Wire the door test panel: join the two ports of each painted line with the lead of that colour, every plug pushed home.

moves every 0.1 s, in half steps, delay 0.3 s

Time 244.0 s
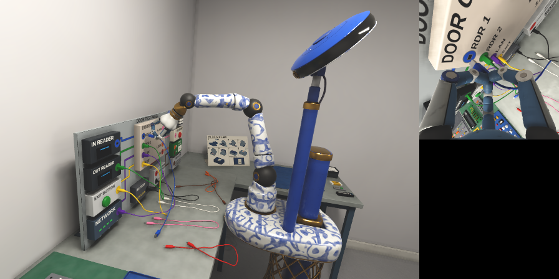C513 R435566521438577513576563483000t500492630i508501634m492502634e553521528

hold
hold
hold
hold
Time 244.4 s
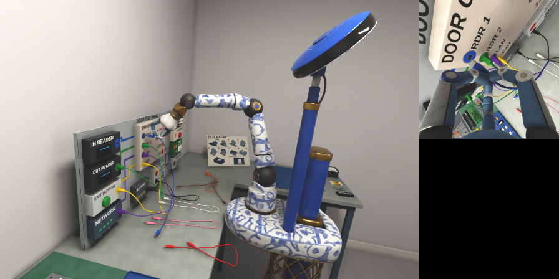C513 R435566521438577513576563483000t500492630i508501634m492502634e554521528

hold
hold
hold
hold
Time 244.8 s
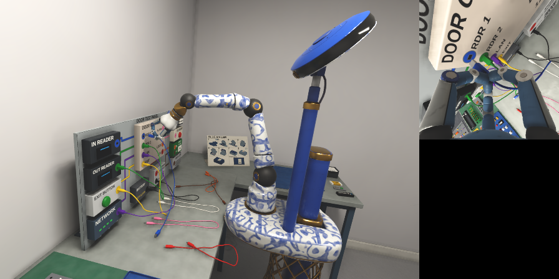C513 R435566521438577513576563483000t500492630i508501634m492502634e554521528

R498500500502502496500
R494500500504502492500
R490498501505502490500
R490500503505504490500
R492500502505504490500
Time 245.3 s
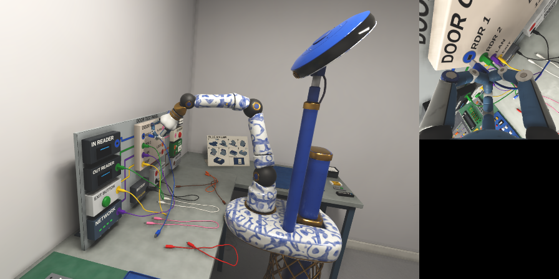C513 R435566521440578514577562483000t500492630i508501634m492502634e551521528

R492502500505502490500
R492502500504502494500
R492502500
R494502500
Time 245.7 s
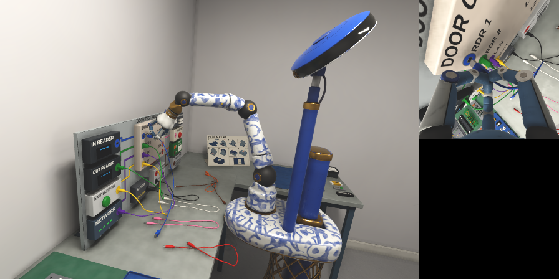C513 R433566521446582518581557484000t500492630i508501634m492502634e544524529

R492504498
R492506498
R492506498
R492502500
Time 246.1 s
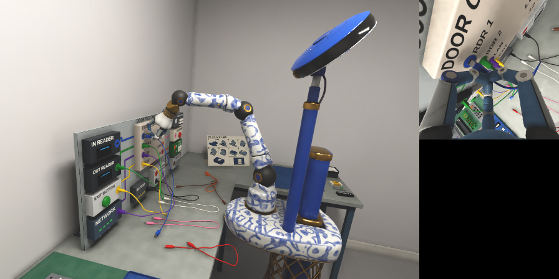C513 R431567521448583520582555484000t500492630i508501634m492502634e542525529

R492498502
Rt500512491
hold
Rm525488476
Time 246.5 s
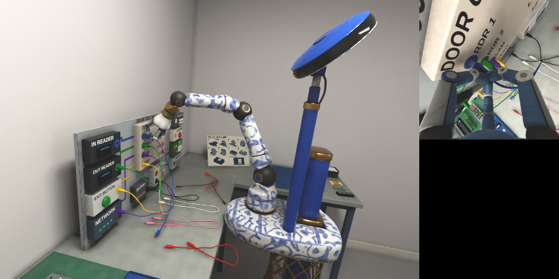C513 R430567521448583520582555484000t500492630i508502634m492502634e540526529

hold
Rt500512491
R494500502
R488498505
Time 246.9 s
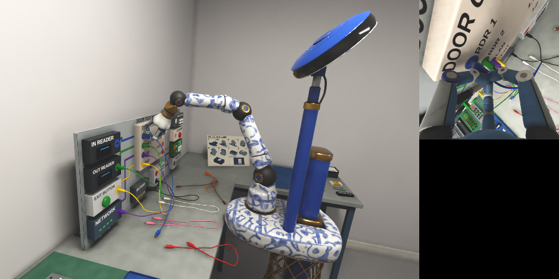C513 R430567521448583520582555484000t500492630i508502634m493502634e540526529

R482496507
R478498507i475489476
R476500507
R472500510t500511491
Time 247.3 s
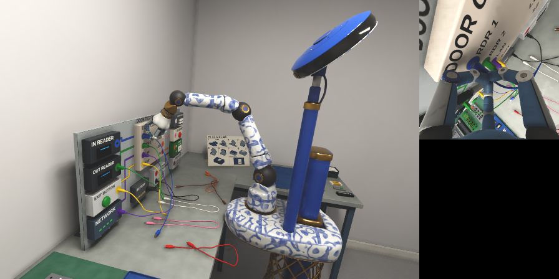C513 R429567521448583520582555484000t500493630i508503634m493503634e539527530

R472502508
R478506505m525485475
R480508503t500510491i475485475
R482506505
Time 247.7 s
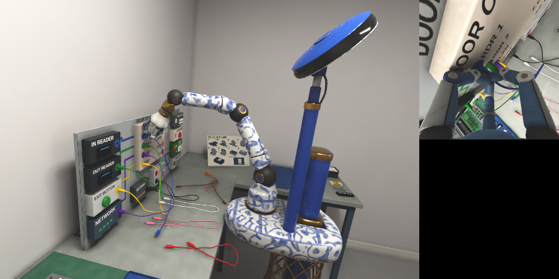C513 R427566522448583520582555484000t500495629i508505635m493506635e535528530

R484502505
hold
hold
hold
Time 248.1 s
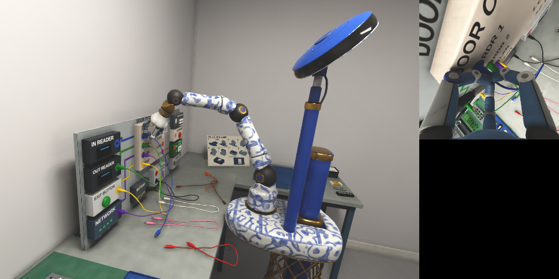C513 R427566522448583520582555484000t500495629i508505635m493506635e536528530

R484504505e483518525
R484504505500500500500e472534546
Re467542552
R484506505e465548548
Re460554544
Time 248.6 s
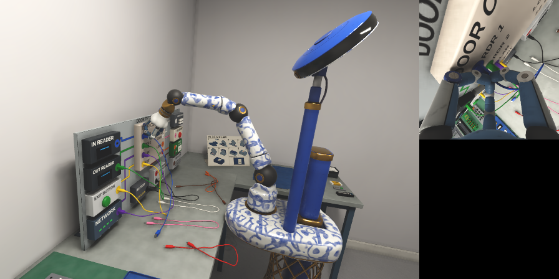C513 R427566522448583520582555484000t500495630i509505635m493505635e534531535

Re456558540
R484508505e454560535
Re451564527
Re463548514
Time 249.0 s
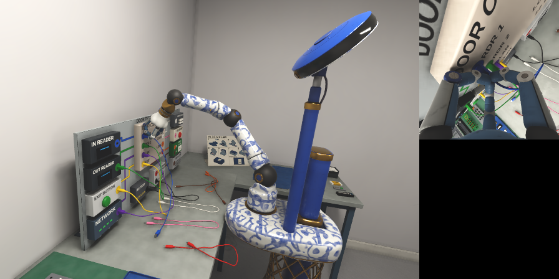C513 R427566522448583520582555484000t500495630i508505635m493505635e527541544

hold
hold
hold
R484506505t500507493i478487479m522486479
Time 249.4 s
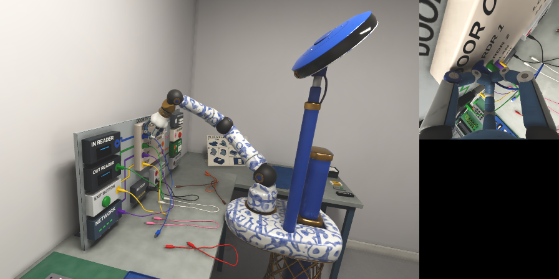C513 R427565522447583520582556484000t500495629i509505635m493505634e521550548

R486504505t500498498i490494489m509493489
R488500503t500488503i504502497m495502497
R494492500500500500500t500486504i508505498m490504498
R508476496t500485505i509505499m489505499
R526468491500498498500t500487504m492504501
R561484477498486496500t500491502i503502501m497502501
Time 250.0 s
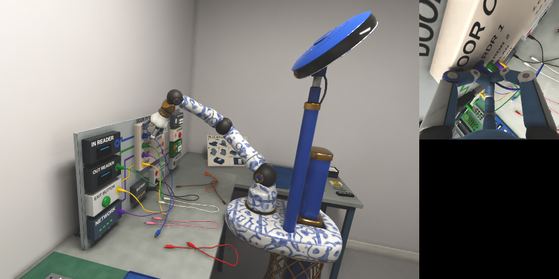C513 R426565522447583520581556484005t500492629i510506633m491506632e521550548

R592510461498474498500t500499500i500500501m500500501e551506559
R598542455498464498500t500503499e548528573
R587568447496458498500e538546572
R575586444496454496500e524562567
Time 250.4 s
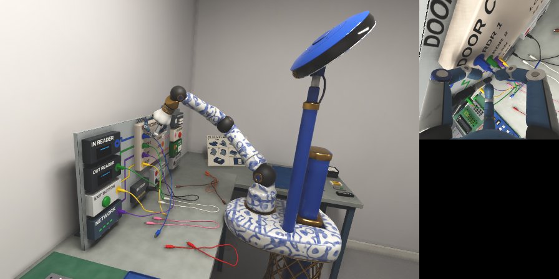C513 R435561518446583516582556489027t500476634i518510632m482510632e528548554

R569594442496450496500e511574559
R559598441496446496500
R551602441496444496500
R545608441496444494500
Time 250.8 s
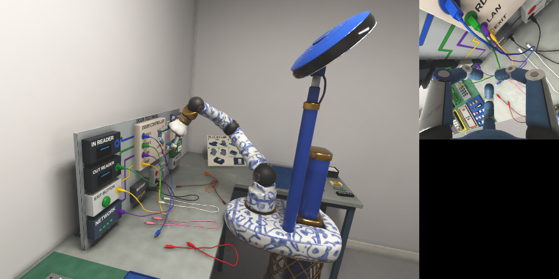C513 R453577506444583498582555515023t500480633i517510633m483510633e534560568

R539610444496442494500e481600525
R533612442496442496500e475602513
R527612442496444496500e474600505
R519614445498446496500e474594497
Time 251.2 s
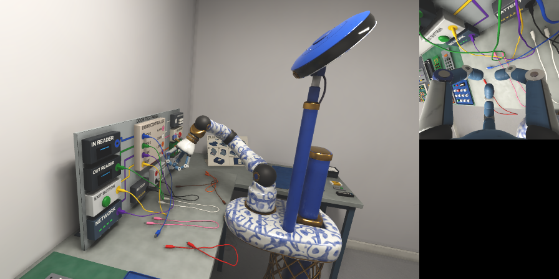C513 R463596495450584478573554542023t500480633i517510633m483510633e533573574

R507616450498450498500e471590488
R487616455498452498500e467586476
R468610464500456498500e464578470
R447590481500464498500
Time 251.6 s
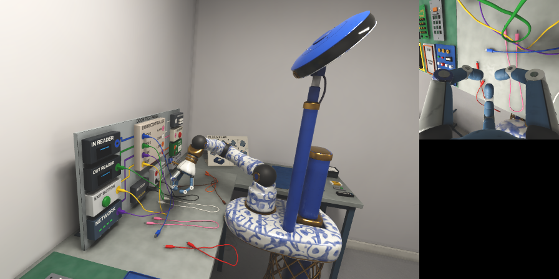C513 R469624481468585457548553570023t500480633i517510633m483510633e526599575

R434566496500472498500
R442536505500484500500
R462514508
R480502507
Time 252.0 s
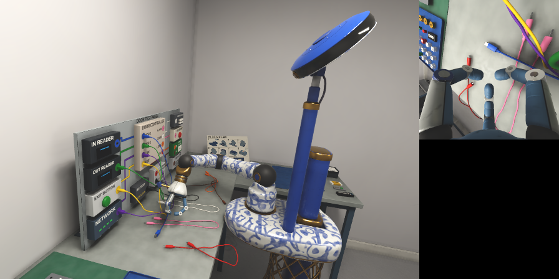C513 R461645474484585449526553581023t500480633i517510633m483510633e518612567

R492500502
hold
hold
hold
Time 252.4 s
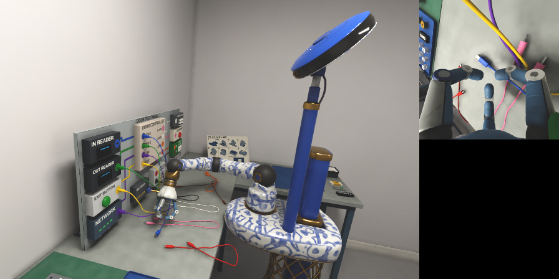C513 R454649475487585449522553582023t500480633i517510633m483510633e516612566

hold
hold
hold
R500508492500498500500
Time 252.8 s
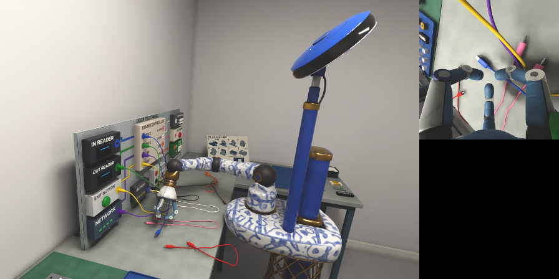C513 R454649475486585449522553582023t500480633i517510633m483510633e516612566

R499518482
R499526474e489520485
R500532472500498500500
R499530478
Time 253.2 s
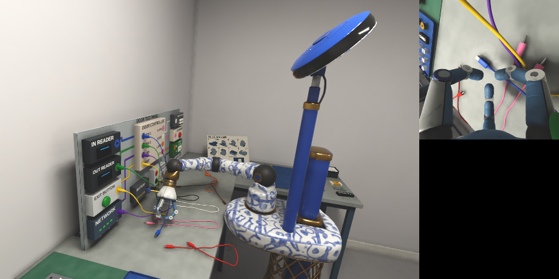C513 R454650474487585449522553582023t500480633i517510633m483510633e515613565

R499526486
R500520494
R500512498e500494502
Re500488504
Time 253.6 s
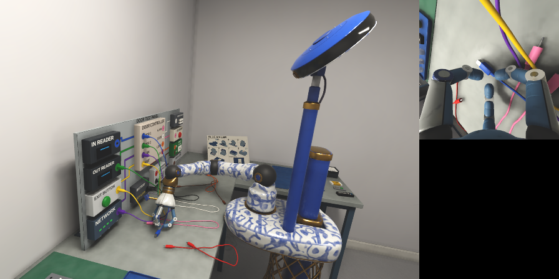C513 R453656469488585448521553582023t500480633i517510633m483510633e514616562

hold
R502500500
hold
hold
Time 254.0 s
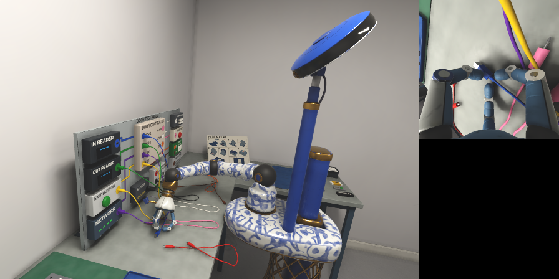C513 R453659468487585448521553582023t500480633i517510633m483510633e514615562

hold
R500502500
hold
R500502500
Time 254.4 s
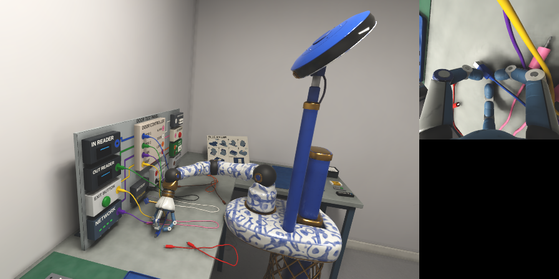C513 R453659468487585448521553582023t500480633i517510633m483510633e514616562

R500504500
hold
R500502500
R500502500
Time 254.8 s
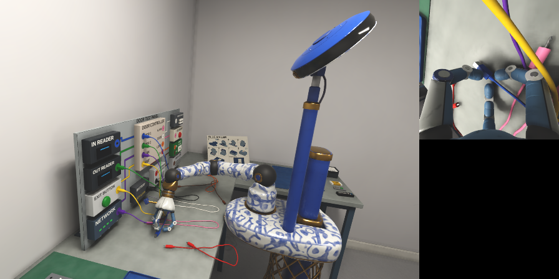C513 R453659468487585448521553582023t500480633i517510633m483510633e514616562

hold
Ri500501500
R500502500500500500500
hold
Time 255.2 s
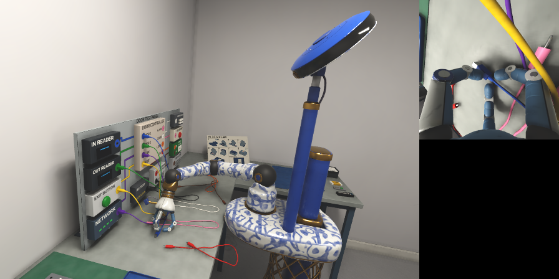C513 R453660468487585449521553582023t500480633i517509633m483510633e514616562

R500504500
R500506500500500500500i497499500m503498500
Ri496498500m505498500
hold
Ri496498500m505498500
Ri496498500m504497500
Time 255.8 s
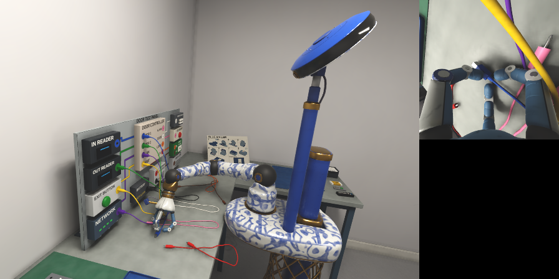C513 R453660469487585449520553582021t500480633i516508632m484508633e514616562

Ri496498500m504497500
Ri495498500m505497500
Ri495498500m505497500
Rt500504499i495498497m505498497
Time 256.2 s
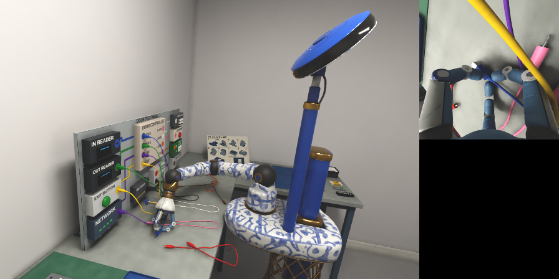C513 R453660468487585449520553582014t500480632i511506633m490506633e514616562

Rt500506498i494498496m506497495
Ri494498496
R500498498
R500494498
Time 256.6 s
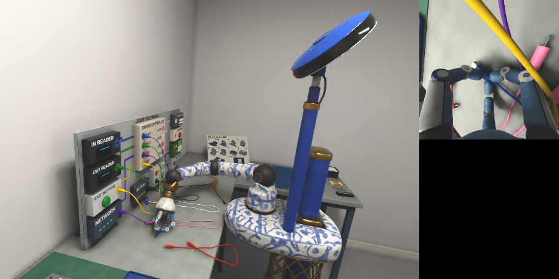C513 R453660469487585449521553582011t500480632i509504633m492504634e514616562

R500488498
R500480500t500502500i494497496
R498472500t500502500i493497496m507497496
R498470500t500503499i492497495m508497495
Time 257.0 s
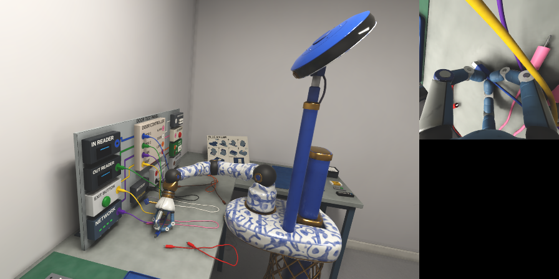C513 R453659468487585449521553582007t500484631i509504633m492504633e514615562

R500474500i491496494m509496494
R502478500t500504498i490496493m510496493
R500486500m511496493
Rt500504498i489495492m512495492
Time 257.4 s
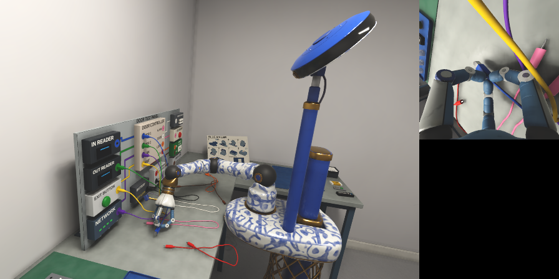C513 R453654468487585449521553582006t500486631i509504633m492503633e513611562

R500500500t500504498i488495491m512495491
Rt500504499i487495491m513495491
Ri486496490m514495490
Rt500504499i485495489m515495489
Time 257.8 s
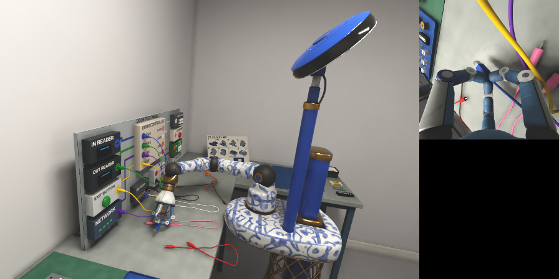C513 R453651468487585449521553582003t500489629i509502633m492501633e513610562

Rt500504498i484495488m516495488
R504498500t500505498i483494488m517494488
R518494499i483494487m517494487e506504506
R538484498500504498500t500506497i482493486m518493486e515500515
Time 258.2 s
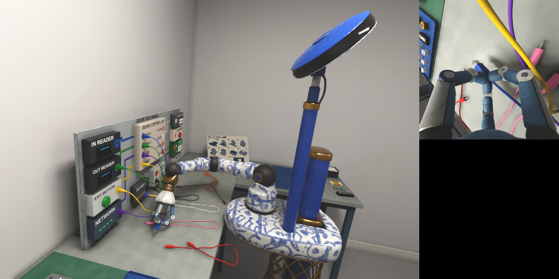C513 R453651468487585449521553582002t500490629i509501633m492501633e513610562

R564462492495514488500t500507496i481493485m519493484e519488521
R578438490491526476500i480493484m520492484e521474525
R566414490484536467500t500508495i479492483m521492483e515468517
R543396490480542461500i479492482m521491482e511464513
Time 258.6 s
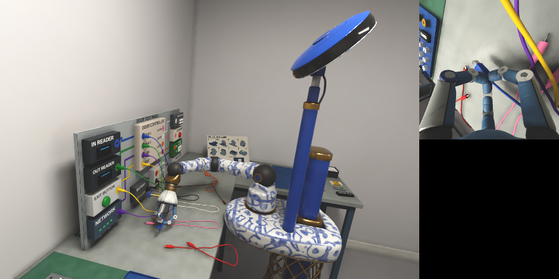C513 R459649468487585449524553581001t500491629i509501634m492501634e515610565

R520390491476544461500t500509494i478491481m522491481e506464508
R500392492472544461500t500510494i477491480m523491480e504472506
R486396495468544464500t500510493i477491479m524490479e506482508
R478400495466546468500t500511492i476490478m524490477
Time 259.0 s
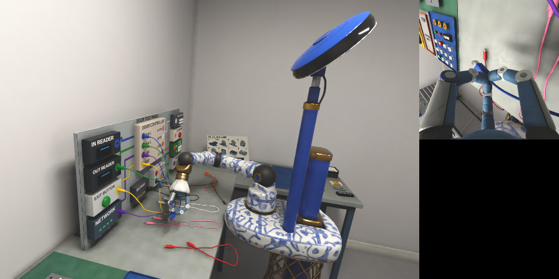C513 R472630466491581441557552563001t500491630i509501634m492501634e518602569

R474406495464546472500i475490477m525489477
R470410496461546476500t500512491i475490476m525489475e515496511
R466412498459546478500m526489475
R462412500457546482500i474489475
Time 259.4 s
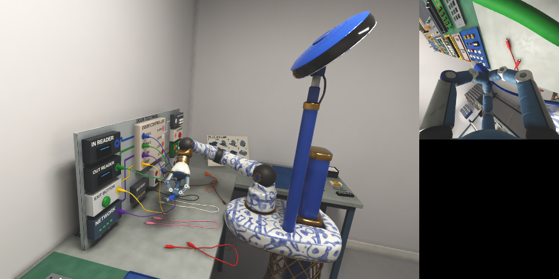C513 R469608464488568428585545527001t500491630i508501634m492501635e521597570

R456414500457544486500
R450416501457546490500
R442420503456546492500e519468509
R434424506454546497500t500513491e518460507
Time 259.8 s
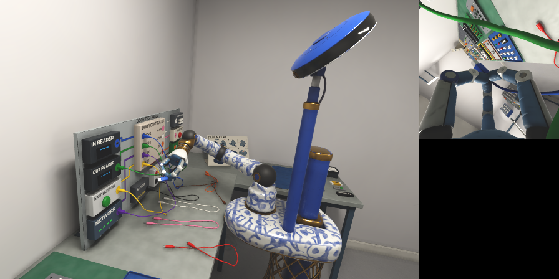C513 R461588463470547417593533485001t500491630i508501635m492500635e524594573

R418434510456546500500e514444499
R411446513458544504500e497458490
R411462515464538506500e467516480
R415478515470530508500e446566473
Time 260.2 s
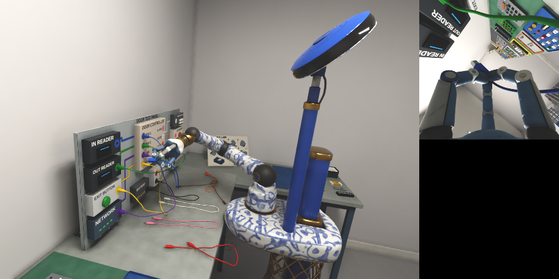C513 R446571464444522420583516446001t500491630i508501635m492501635e528585574

R433492514482520505500
R458498508492510502500
R482500505
R492500504
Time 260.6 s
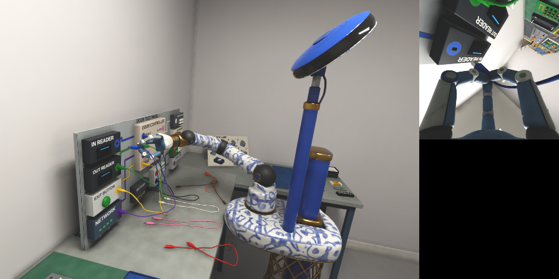C513 R428562467426502433567503426000t500491630i508501635m492501635e520590569

hold
hold
hold
hold
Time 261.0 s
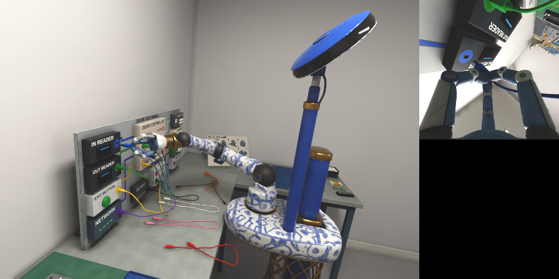C513 R424562468424500435565502424000t500491630i508501635m492501635e519591568

hold
hold
hold
hold
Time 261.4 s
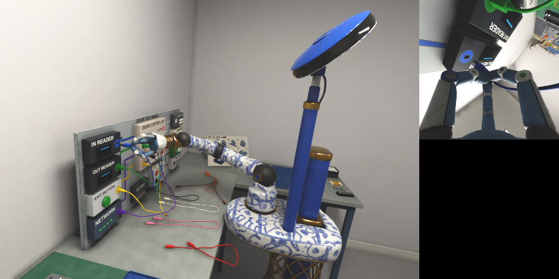C513 R424562468424500435565502424000t500491630i508501635m492501635e519592568

R494500502498502500500
R490500505494502498500
R486500505492502498500
R486498505494502498500
